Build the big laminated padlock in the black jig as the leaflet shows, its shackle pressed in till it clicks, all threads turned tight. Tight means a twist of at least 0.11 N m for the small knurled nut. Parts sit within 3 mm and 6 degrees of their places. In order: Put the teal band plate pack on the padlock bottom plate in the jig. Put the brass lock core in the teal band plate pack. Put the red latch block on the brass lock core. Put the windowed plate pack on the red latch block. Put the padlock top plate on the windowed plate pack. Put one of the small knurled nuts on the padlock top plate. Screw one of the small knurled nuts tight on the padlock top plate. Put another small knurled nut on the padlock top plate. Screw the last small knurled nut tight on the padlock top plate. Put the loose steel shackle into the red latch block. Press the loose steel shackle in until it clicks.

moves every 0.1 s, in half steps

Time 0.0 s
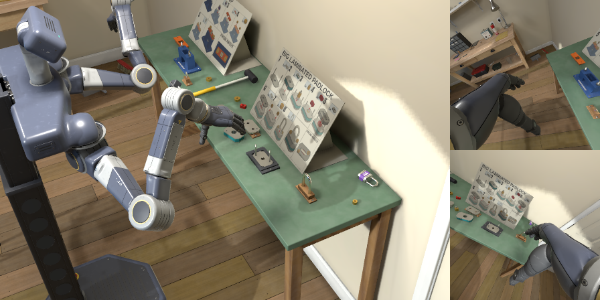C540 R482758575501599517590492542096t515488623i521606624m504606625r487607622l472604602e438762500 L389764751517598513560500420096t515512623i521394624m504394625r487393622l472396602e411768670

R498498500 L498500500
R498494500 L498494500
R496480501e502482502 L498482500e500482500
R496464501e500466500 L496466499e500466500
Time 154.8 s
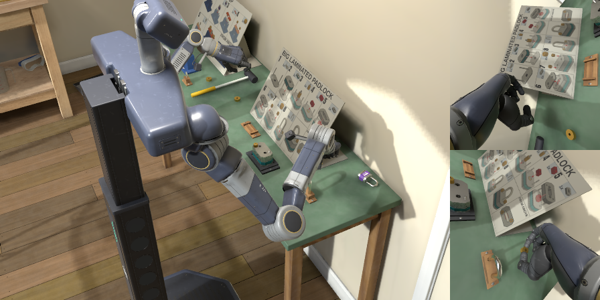C540 R561814601501600499530501595004t518533606i518559608m506545563r490542556l478541551e524783507 L500794717539586532411525538014t517474606i517432608m507457574r490460566l478461559e413793665

R411498568502446502500
R411498568500446502500
R413498568500446500500
R413500568502446500500
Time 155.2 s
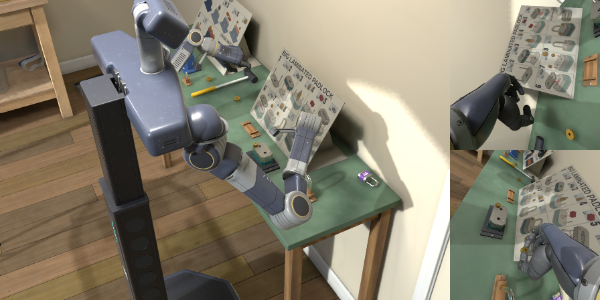C540 R541814616501600499488501599004t518533606i518559608m506545563r490542556l478541551e530780518 L500794717539586532411525538014t517474606i517432608m507457574r490460566l478461559e413793665

R411502566502444502500
R422508559500450500500e518482567
R438520547500462500500e509488558
R459528528502476500500e499500536
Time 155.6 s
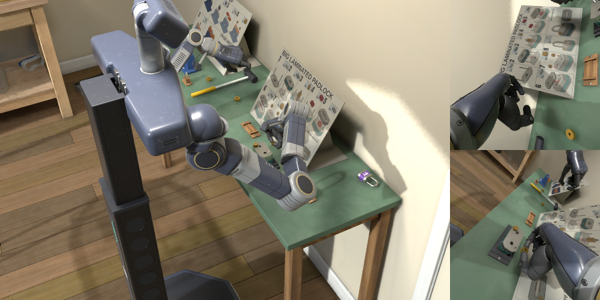C540 R525816629501600499453501588004t518533606i518559608m506545563r490542556l478541551e534777532 L500794717539586532411525538014t517474606i517432608m507457574r490460566l478461559e413793665

R482530509
R496524497
R501512496500500500500
hold
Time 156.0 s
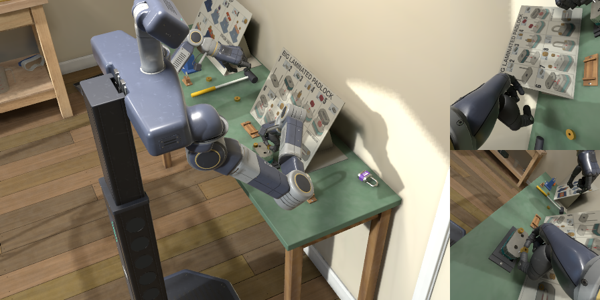C540 R523821631500600499449501586004t518533606i518559608m506545563r490542556l478541551e532779534 L500794717539586532411525538014t517474606i517432608m507457574r490460566l478461559e413793665

hold
hold
R499500496502500502500
R499502496
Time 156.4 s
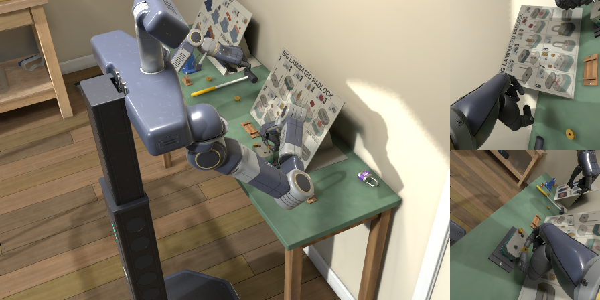C540 R523821631500600500449500586004t518533606i518559608m506545563r490542556l478541551e532779534 L500794717539586532411526538014t517474606i517432608m507457574r490460566l478461559e413793665

R500506498502500502500t499504498i502492496r500501500
R500510500503500505500
R498510498
R498510498
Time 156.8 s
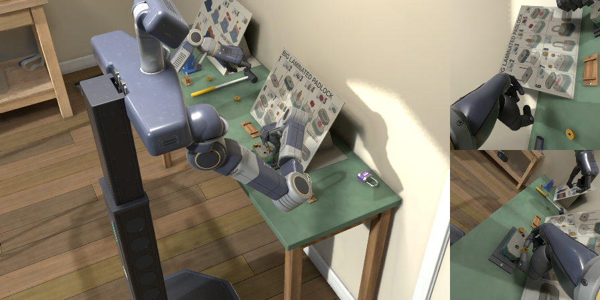C540 R523823631497600501449497586004t517533606i519559608m506545563r490543556l478541551e531781533 L500794717539586532411525538014t517474606i517432608m507457574r490460566l478461559e413793665

R498508498
R498504498
hold
hold
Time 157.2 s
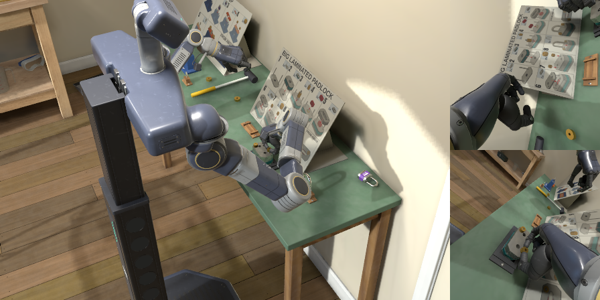C540 R523824631497600501449497586004t517533606i519559608m506545563r490543556l478541551e531781534 L500794717539586532411525538014t517474606i517432608m507457574r490460566l478461559e413793665

R499502496498500498500
R497504493499500496500
R497504493
R497504493498500498500
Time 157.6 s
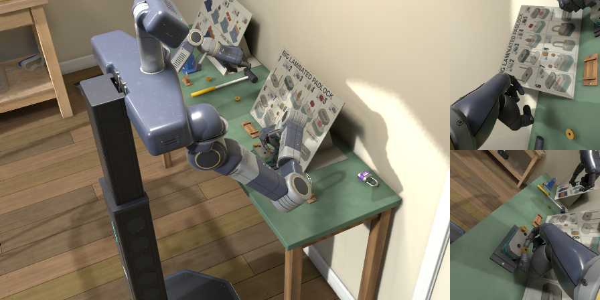C540 R523825631499600501449499586004t517533606i519559608m506545563r490543556l478541551e531781533 L500794717539586532411525538014t517474606i517432608m507457574r490460566l478461559e413793665

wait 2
Rt501507497i501494497m500500501
Rt500501499i500501499m500500502r500500502l500500501
Rt500498500i501505500m500500502r500499502l500499502
Rt498498500i503504500m500500502r500499503
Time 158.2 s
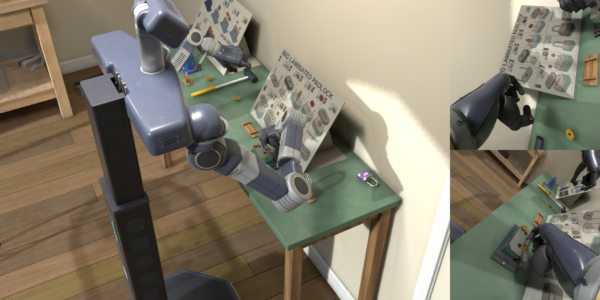C540 R523826631500600500449500586005t516533606i519561608m506545565r490543558l478541552e531781533 L500794717539586532411525538014t517474606i517432608m507457574r490460566l478461559e413793665

Rt495499500i506501500m500500502l501499502
R498498498t491501500i507497500m500500502r500500502
Rt492502500i507496500m500500502l501500502
Rt496503500i503495500r500500501
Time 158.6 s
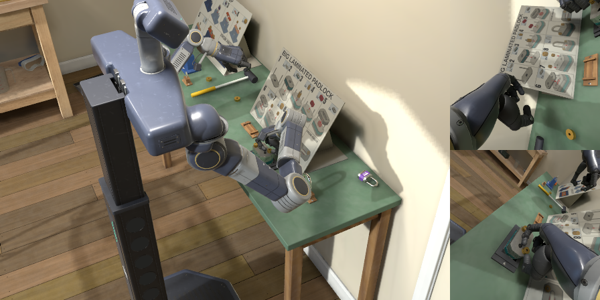C540 R522826630500600500449500586005t508533606i528561608m506545567r490542560l479540554e531781533 L500794717539586532411525538014t517474606i517432608m507457574r490460566l478461559e413793665

Rt502506499i498494498m500500501r500500501l500500501
Rt506509498i495491497m500500501
Rt507507498i495493497
Rm500500501r500500501
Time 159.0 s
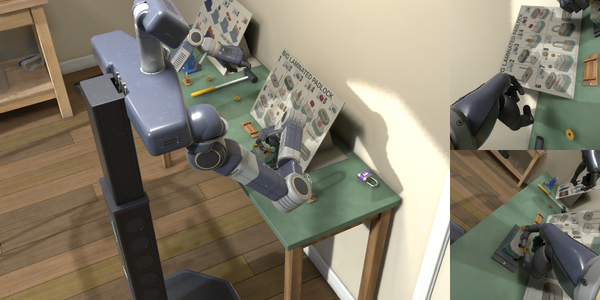C540 R522826630500600500449500586000t510536607i526555608m506545568r490542561l478540555e531781533 L500794717539586532411525538014t517474606i517432608m507457574r490460566l478461559e413793665

Rt506506497
Ri496495497l500500501
Rt506506497
Rt506506497i496495497
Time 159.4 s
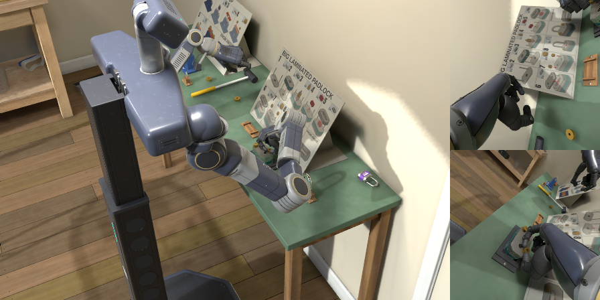C540 R522825630500600500449500586001t513535607i523557609m506545569r490542562l478540556e530781533 L500794717539586532411525538014t517474606i517432608m507457574r490460566l478461559e413793665

Rt506507496
Rt506507496i497494497m500500501
hold
Rt502500499i498500500
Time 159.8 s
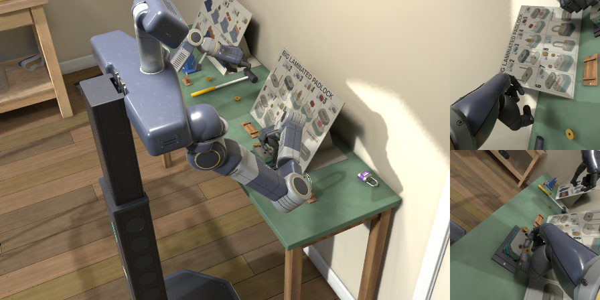C540 R522825631500600500449500586003t519534607i519559609m506545570r490542562l478540556e531781533 L500794717539586532411525538014t517474606i517432608m507457574r490460566l478461559e413793665

Rt500499499i499503499
Rt500497499i499505499
Rt498498499i500504499
Rt495499500i505502500
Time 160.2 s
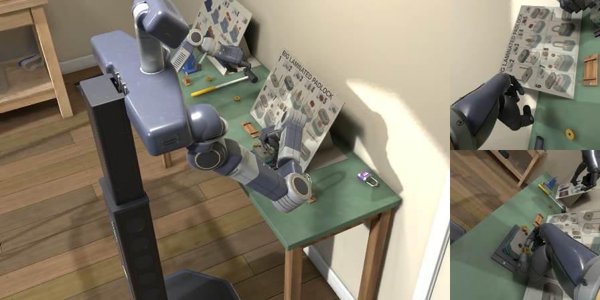C540 R522826630500600500449500586008t519531606i518563608m506545570r490542562l478540556e531781533 L500794717539586532411525538014t517474606i517432608m507457574r490460566l478461559e413793665

Rt491501500i509498500
Rt489502500i510496500
Rt493503500i506495500
Rt498505499i500494499
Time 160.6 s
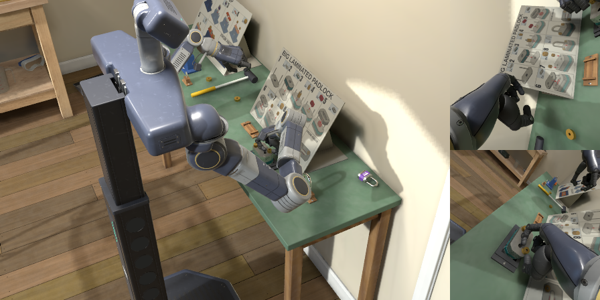C540 R522826630500600500449500586004t507533606i529560608m506545570r490542562l478540556e531781533 L500794717539586532411525538014t517474606i517432608m507457574r490460566l478461559e413793665

Rt504508499i496492498
Rt506509498i494491497
Rt506506499i496494498
Rt507506497i497495497
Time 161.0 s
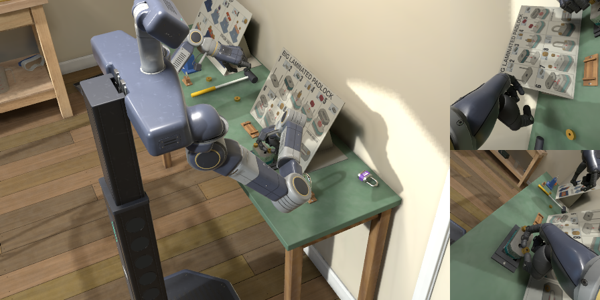C540 R522825630500600500449500586000t509536607i525556609m506545570r490542562l478540556e531781533 L500794717539586532411525538014t517474606i517432608m507457574r490460566l478461559e413793665

Rt507506497i497495497
Rt507506496i496495496
Rt507506496
Rt507507496i496494496
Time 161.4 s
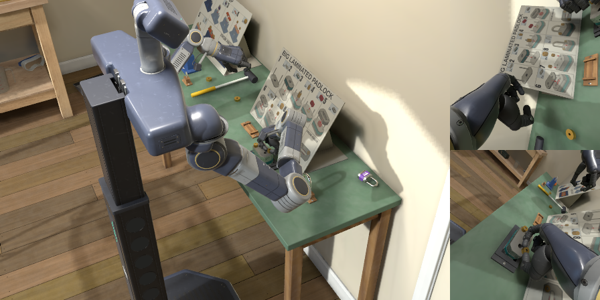C540 R522825631500600500449500586002t514534607i523558609m506545570r490542562l478540556e531781533 L500794717539586532411525538014t517474606i517432608m507457574r490460566l478461559e413793665

Rt506507496i497493496
hold
Rt504508496
Rt501499500i499501500
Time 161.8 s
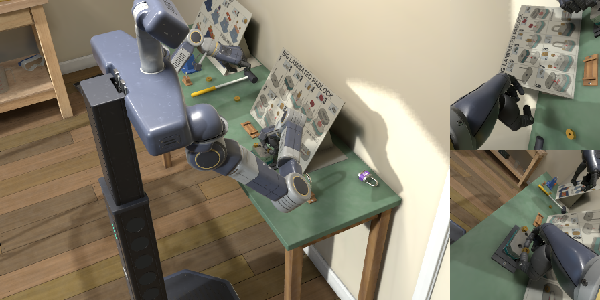C540 R522826631500600500449500586003t518534607i519559609m506545570r490542562l478540556e531781533 L500794717539586532411525538014t517474606i517432608m507457574r490460566l478461559e413793665

Rt501498500i499504500
Rt500497500
Rt497498499i502503499
Rt493500500i507500500
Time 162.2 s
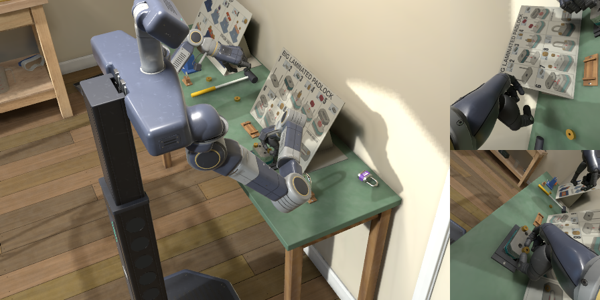C540 R522826630500600500449500586008t518531606i518563609m506545570r490542562l478540556e531781533 L500794717539586532411525538014t517474606i517432608m507457574r490460566l478461559e413793665

Rt490502500i510497500
Rt491502500i509496500
Rt496504500i503495499
Rt502507499i497493498
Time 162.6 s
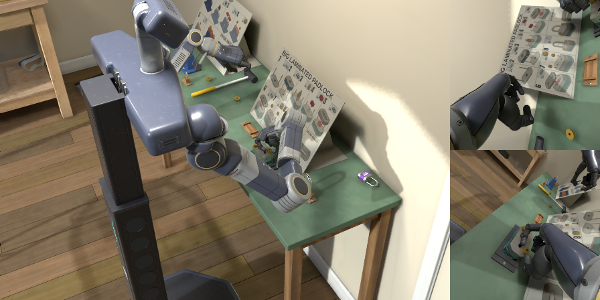C540 R522826630500600500449500586004t507533606i529559608m506545570r490542562l478540556e531781533 L500794717539586532411525538014t517474606i517432608m507457574r490460566l478461559e413793665

Rt506509498i495491497
Rt507507498i496493497
hold
Rt506505497i496494497
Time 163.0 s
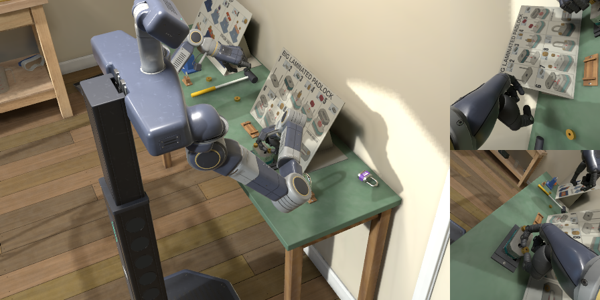C540 R522825630500600500449500586000t510536607i527556608m506545570r490542562l478540556e531781533 L500794717539586532411525538014t517474606i517432608m507457574r490460566l478461559e413793665

Rt506505497i495494497
Rt507506496
Rt507506496i496494496
Rt507507496i497494496
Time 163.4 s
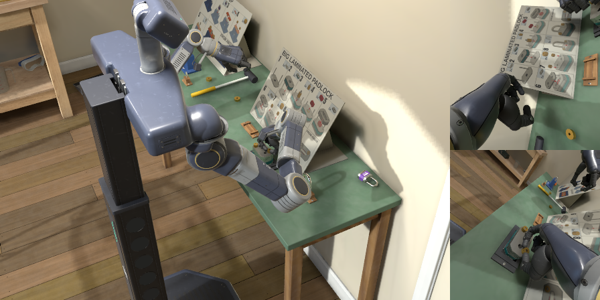C540 R522825631500600500449500586002t514534607i522558609m506545570r490542562l478540556e531781533 L500794717539586532411526538014t517474606i517432608m507457574r490460566l478461559e413793665

Ri497493496
Rt505508496
Rt502500499i499500499
Rt501499499i500503499
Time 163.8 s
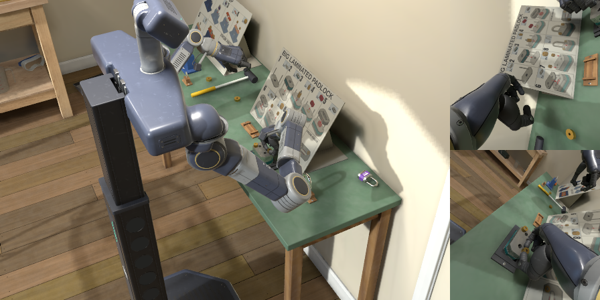C540 R522825631500600500449500586004t519533607i518560609m506545570r490542562l478540556e531781533 L500794717539586532411525538014t517474606i517432608m507457574r490460566l478461559e413793665

Rt501497499i500504499
Rt498498500i501503500
Rt494499500i505501500
Rt490501500i509498500
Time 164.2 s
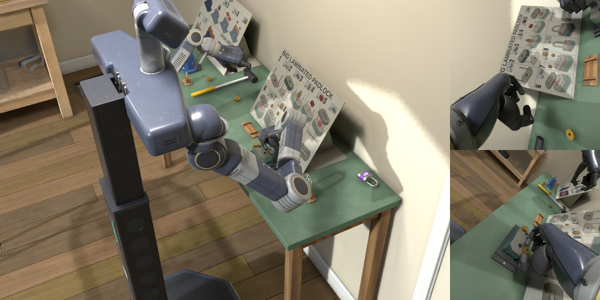C540 R522826630500600500449500586008t517531606i520563608m506545570r490542562l478540556e531781533 L500794717539586532411525538014t517474606i517432608m507457574r490460566l478461559e413793665

Rt489502500i509496500
Rt494503500i505495500
Rt500506500i499494499
Rt505509498i495491497
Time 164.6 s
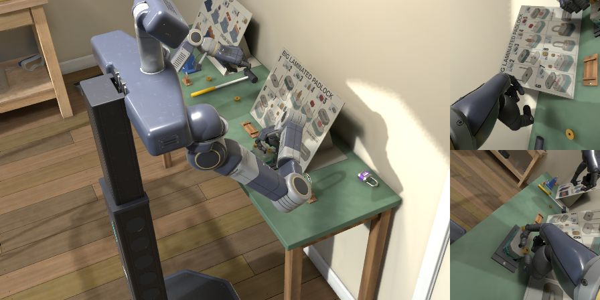C540 R522826630500600500449500586002t507535606i528558608m506545570r490542562l478540556e531781533 L500794717539586532411525538014t517474606i517432608m507457574r490460566l478461559e413793665

Rt506509498i495491497
Rt506506498i497494498
Ri497495497
Rt506505497i496495497
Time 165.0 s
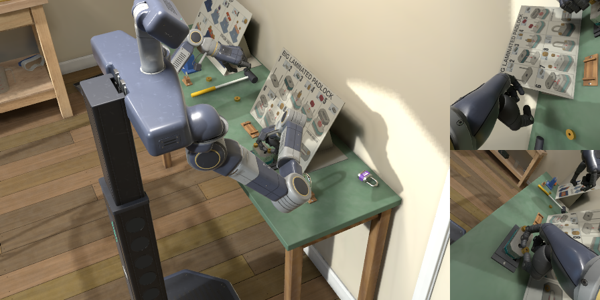C540 R522825630500600500449500586000t510536607i526556609m506545570r490542562l478540556e531781533 L500794717539586532411525538014t517474606i517432608m507457574r490460566l478461559e413793665

Rt507505496i496495496
Rt507506496i496495496
Rt506507496i496494496
Rt506507496
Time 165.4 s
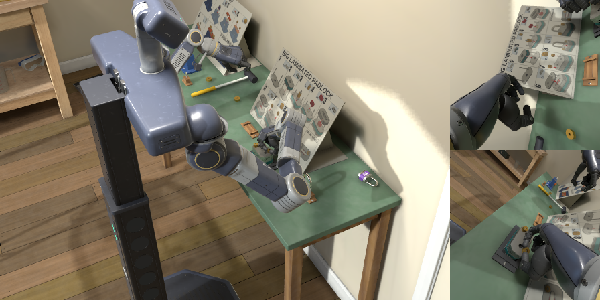C540 R522825630500600500449500586002t516534607i521559609m506545570r490542562l478540556e531781533 L500794717539586532411525538014t517474606i517432608m507457574r490460566l478461559e413793665

Ri498493496
hold
Rt500499499i499502499
Rt500497500i500505500
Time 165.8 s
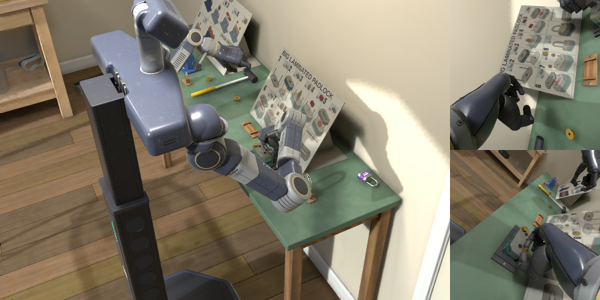C540 R522826631500600500449500586004t520534606i518559609m506545570r490542562l478540556e531781533 L500794717539586532411525538014t517474606i517432608m507457574r490460566l478461559e413793665

Rt499497500i500504500
Rt495498500i503502500
Rt491500500i508499500
Rt489502500i510497499
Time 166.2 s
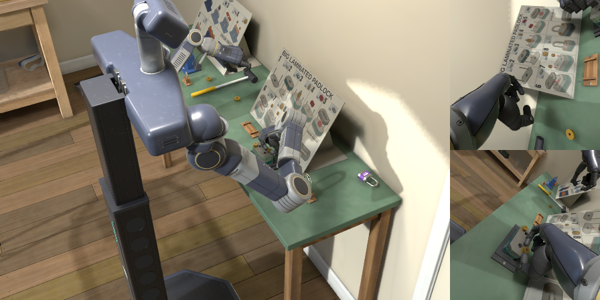C540 R522826630500600500449500586008t514531606i522563609m506545570r490542562l478540556e531781533 L500794717539586532411525538014t517474606i517432608m507457574r490460566l478461559e413793665

Rt492503500i507495499
Rt497505500i501494499
Rt503507499i496492498
Rt506509498i495491497
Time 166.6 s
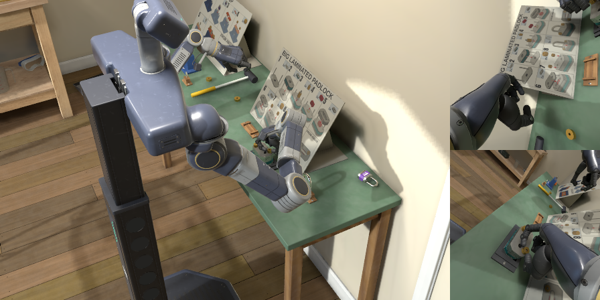C540 R522826630500600500449500586000t508536606i527556607m506545570r490542562l478540556e531781533 L500794717539586532411525538014t517474606i517432608m507457574r490460566l478461559e413793665

Rt507506498
Ri497495498
Rt506506497i496495497
Rt506506497
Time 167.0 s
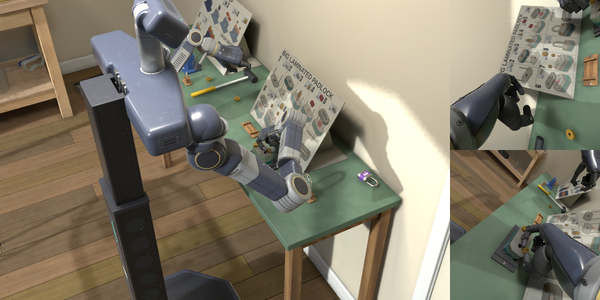C540 R522825630500600500449500586000t510535607i525556609m506545570r490542562l478540556e531781533 L500794717539586532411525538014t517474606i517432608m507457574r490460566l478461559e413793665

Rt507506496i496495496
Rt508507496i496494496
Ri496494496
Rt506507496
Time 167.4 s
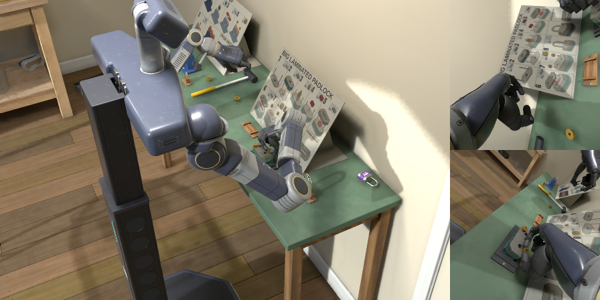C540 R522825631500600500449500586003t516534607i520559609m506545570r490542562l478540556e531781533 L500794717539586532411525538014t517474606i517432608m507457574r490460566l478461559e413793665

Rt504508496
Rt501499500i499500500
Rt501498500i499503500
Rt501497500i499504500
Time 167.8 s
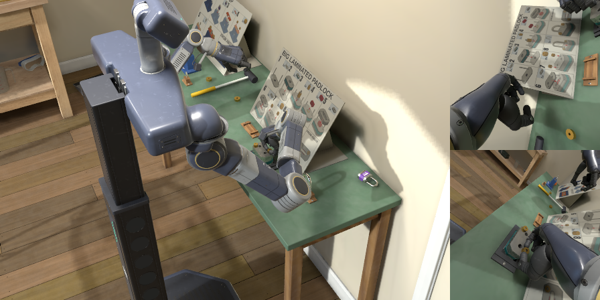C540 R522826631500600500449500586005t518533607i518561609m506545570r490542562l478540556e531781533 L500794717539586532411525538014t517474606i517432608m507457574r490460566l478461559e413793665

Rt498498499i502503499
Rt493500500i506501500
Rt489502500i509498500
Rt490502500i509496500
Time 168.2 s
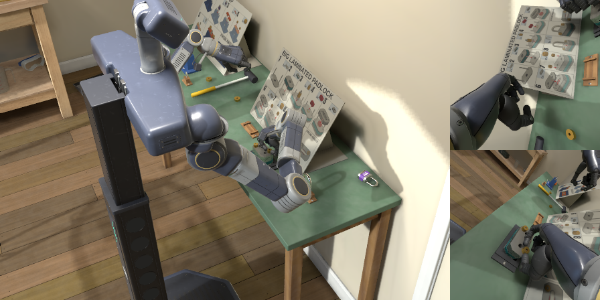C540 R522826630500600500449500586007t512532606i524563609m506545570r490542562l478540556e531781533 L500794717539586532411525538014t517474606i517432608m507457574r490460566l478461559e413793665

Rt495503500i504495500
Rt502506499i499493498
Rt506509498i495491497
Rt507507498i495492497
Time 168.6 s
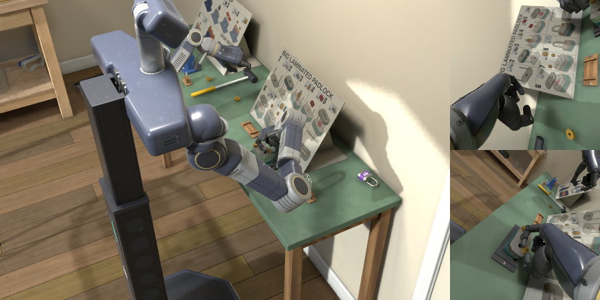C540 R522826630500600500449500586000t508536606i527556608m506545570r490542562l478540556e531781533 L500794717539586532411525538014t517474606i517432608m507457574r490460566l478461559e413793665

hold
Rt506506497i496494497
Rt506506497
Rt507506496i496494496
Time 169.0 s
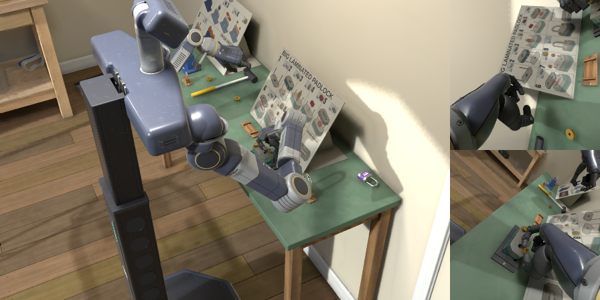C540 R522825630500600500449500586001t511535607i524557609m506545570r490542562l478540556e531781533 L500794717539586532411525538014t517474606i517432608m507457574r490460566l478461559e413793665

Rt507507496i496494496
Rt507507496
Rt506507496i498493496
Rt505508496
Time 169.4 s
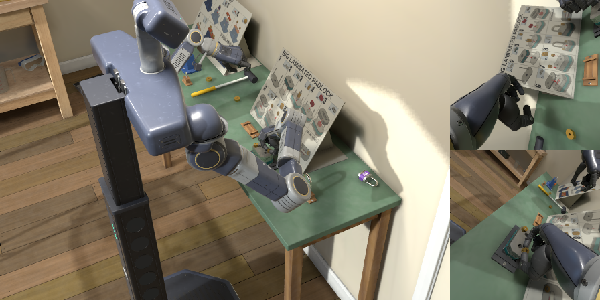C540 R522825631500600500449500586003t517534607i520559609m506545570r490542562l478540556e531781533 L500794717539586532411525538014t517474606i517432608m507457574r490460566l478461559e413793665

Rt502500499i499500499
Rt501499499i499502499
Rt501498499i499504499
Rt499498500i500503500
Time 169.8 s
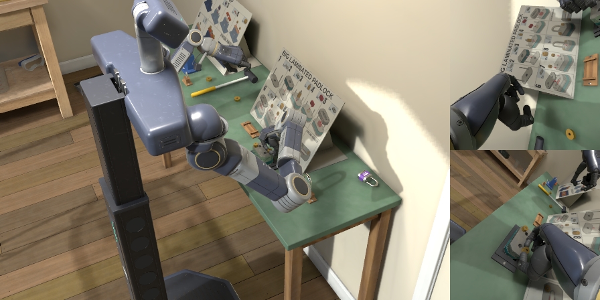C540 R522826630500600500449500586006t519533606i518562608m506545570r490542562l478540556e531781533 L500794717539586532411525538014t517474606i517432608m507457574r490460566l478461559e413793665

Rt495499500i504501500
Rt490500500i508499500
Rt489502500i510496500
Rt493503500
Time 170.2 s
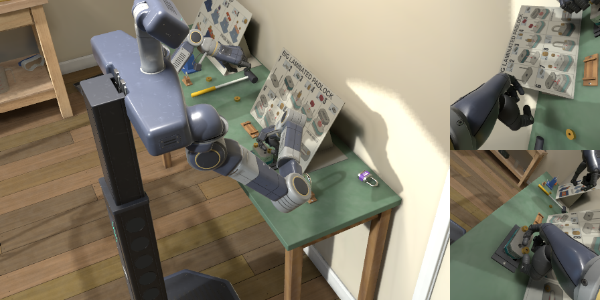C540 R522826630500600500449500586006t510532606i526562609m506545570r490542562l478540556e531781533 L500794717539586532411525538014t517474606i517432608m507457574r490460566l478461559e413793665

Rt499505500i501494499
Rt504508499i496492498
Rt506509498i494491497
Rt506506498
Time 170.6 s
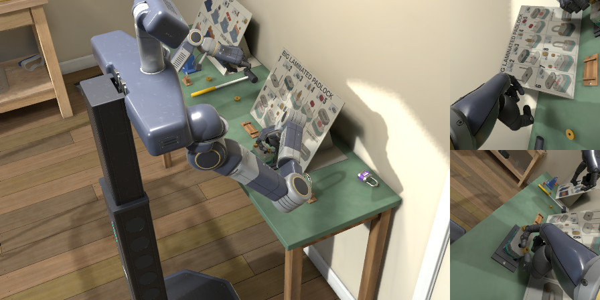C540 R522826630500600500449500586000t509537607i526555608m506545570r490542562l478540556e531781533 L500794717539586532411525538014t517474606i517432608m507457574r490460566l478461559e413793665

Rt506505498i497495497
Ri497495496
Rt506505497i496495496
Rt507506496
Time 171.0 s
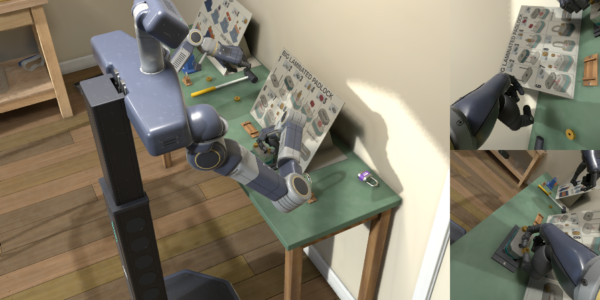C540 R522825630500600500449500586001t512535607i524557609m506545570r490542562l478540556e531781533 L500794717539586532411525538014t517474606i517432608m507457574r490460566l478461559e413793665

Rt507506496i496494496
Rt506507496
Ri498493496
Rt504508496
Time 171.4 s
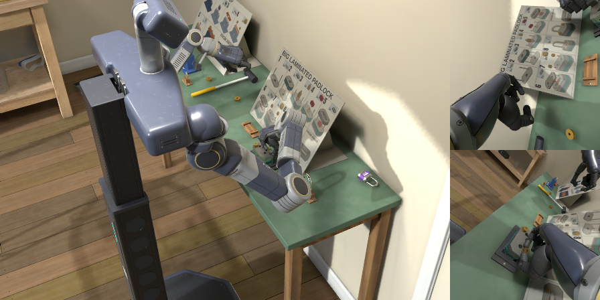C540 R522826631500600500449500586003t518534607i519559609m506545570r490542562l478540556e531781533 L500794717539586532411525538014t517474606i517432608m507457574r490460566l478461559e413793665

Rt500499500i499501500
Rt500498500i499504500
Rt499497500
Rt497498499i503503499
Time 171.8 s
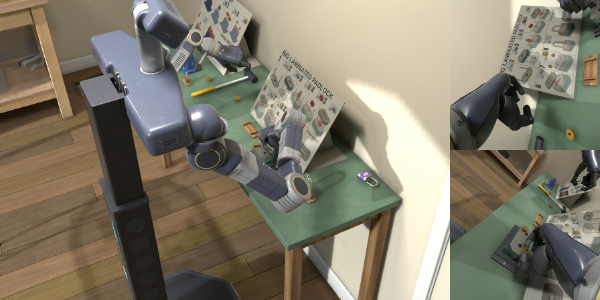C540 R522826630500600500449500586007t519532606i518562609m506545570r490542562l478540556e531781533 L500794717539586532411525538014t517474606i517432608m507457574r490460566l478461559e413793665

R498500498t492500500i507500500
Rt489502500i510497500
Rt490502500i508496500
Rt496504500i503495499
